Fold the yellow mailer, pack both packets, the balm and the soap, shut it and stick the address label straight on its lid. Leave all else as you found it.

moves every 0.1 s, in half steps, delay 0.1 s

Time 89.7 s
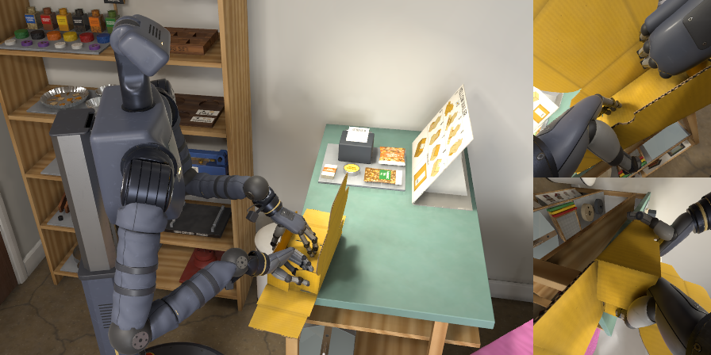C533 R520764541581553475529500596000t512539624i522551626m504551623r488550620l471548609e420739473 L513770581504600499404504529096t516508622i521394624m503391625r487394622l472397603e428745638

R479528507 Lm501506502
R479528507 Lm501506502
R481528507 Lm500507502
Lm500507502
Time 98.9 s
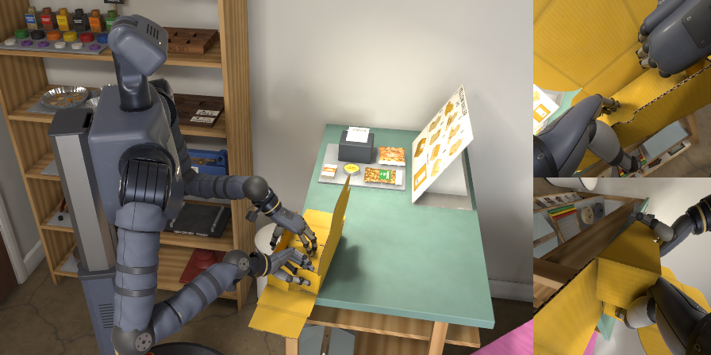C533 R521764541583552480524499597000t512538624i522551626m504550623r488550620l472549609e423738470 L512770581504600499404504528096t516508622i521394624m503393625r487394622l472397603e428745638

R529528492497484494500 Lt500502501
R529528492497484494500 Lt499503501m501501501
R529528492499484496500 Lt499503500
R529528492499484496500 Lm502503502
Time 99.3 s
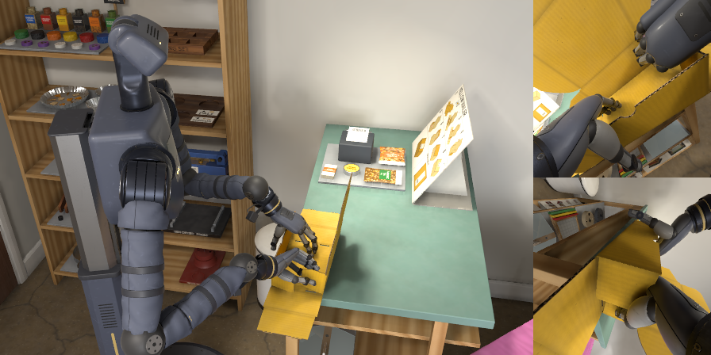C533 R524764541584552485518499598000t512538624i522550626m504550623r488550620l472549609e430735465 L512770581504600499404504528096t516511623i521394624m503391625r487394622l472397603e428745638

R529528492499484494500 L504518499
R529528492499484494500 Lm502505502
R529530492499484496500
R525530493 Lm503506501
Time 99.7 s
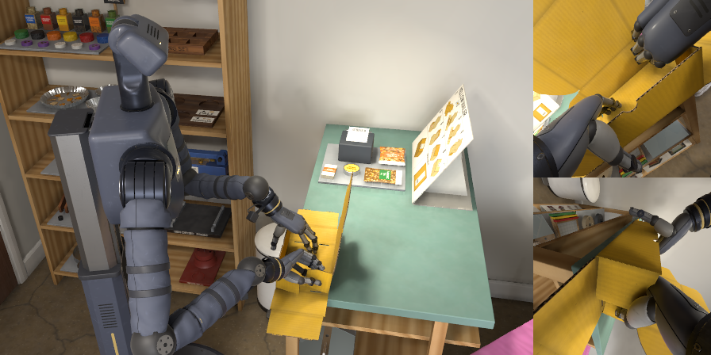C533 R528764541585552492510499600000t512538624i522550626m504550623r488550620l472549609e437732460 L513770582504600500404504527096t515512623i521394624m503390625r487394622l472397603e429745637

Lm503507501
Lm503507502
Lm503508502
Lm503509502
hold
Lm503510502
hold
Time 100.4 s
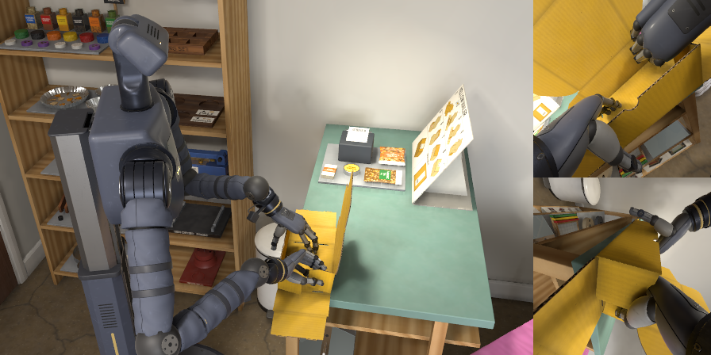C533 R529764541585552494507499600000t512538624i522550626m504550623r488550620l472549609e440730458 L513770582504600500404504527096t515512623i521394624m503391625r487394622l472397603e429745637

Lm503511502
hold
Lm503512503
Lm503512503
hold
hold
Lm503513502
hold
hold
hold
Lm503513502
hold
Lm502513503
Lm502513503
hold
hold
hold
hold
hold
Lm501513502
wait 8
Lm502513501
hold
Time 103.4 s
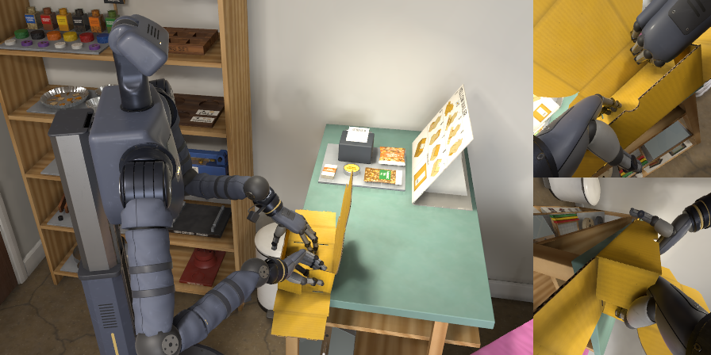C533 R529764541585552494507499600000t512538624i522550626m504550623r488550620l472549609e440730457 L513770581504600500404504527096t515512623i521394624m504394626r487394622l472397603e429745637

hold
hold
Lm501512502
hold
Lm501511502
hold
hold
hold
hold
hold
Lm501510502
Lm501510503
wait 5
Lm502509502
hold
hold
hold
Lm501509501
hold
hold
hold
